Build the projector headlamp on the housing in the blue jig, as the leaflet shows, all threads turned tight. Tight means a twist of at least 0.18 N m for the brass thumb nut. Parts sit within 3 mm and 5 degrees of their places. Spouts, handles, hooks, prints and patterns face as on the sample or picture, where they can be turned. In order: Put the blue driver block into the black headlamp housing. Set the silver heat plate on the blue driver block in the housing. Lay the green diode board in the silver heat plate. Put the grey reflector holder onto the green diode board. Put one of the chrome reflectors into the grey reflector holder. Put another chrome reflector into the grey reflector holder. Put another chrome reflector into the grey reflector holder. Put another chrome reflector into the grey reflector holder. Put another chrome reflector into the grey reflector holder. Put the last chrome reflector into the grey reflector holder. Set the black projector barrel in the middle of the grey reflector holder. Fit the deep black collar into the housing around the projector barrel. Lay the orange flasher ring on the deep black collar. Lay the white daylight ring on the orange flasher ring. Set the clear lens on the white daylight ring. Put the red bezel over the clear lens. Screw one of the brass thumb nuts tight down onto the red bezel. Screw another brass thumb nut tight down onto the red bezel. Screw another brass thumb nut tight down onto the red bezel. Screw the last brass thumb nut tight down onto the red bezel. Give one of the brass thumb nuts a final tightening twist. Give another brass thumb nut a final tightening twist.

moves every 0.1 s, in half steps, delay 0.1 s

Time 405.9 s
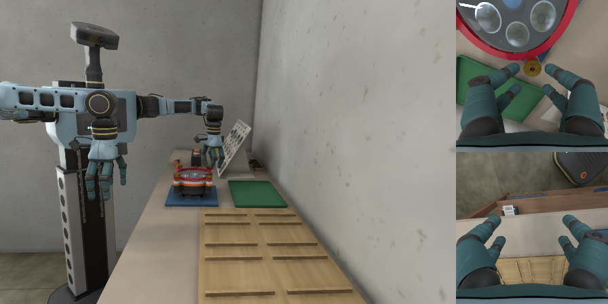C513 R422563410501600499500501600087t519448631i519552631m481552631r481448631e345506402 L487573513500600500441500581034t518526631i519475631m481475631r481525631e468516588

L477500511500352500500
L474500508500346500500
L473498501500344500500e497496503
L473498498500342500500e500494500
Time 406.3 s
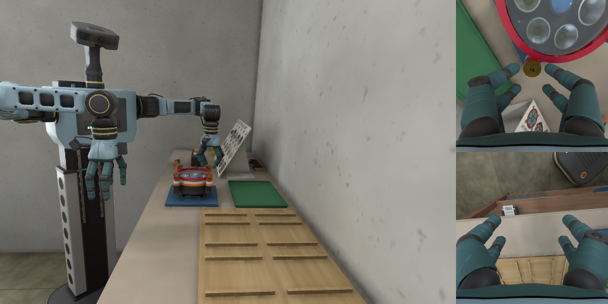C513 R422563410501600499500501600087t519448631i519552631m481552631r481448631e345506402 L484573515500600500400500507034t518526631i519475631m481475631r481525631e467517590

L475498491500342500500e504492493
L476500487500342500500
L480498483500344500500
L483500480499344499500
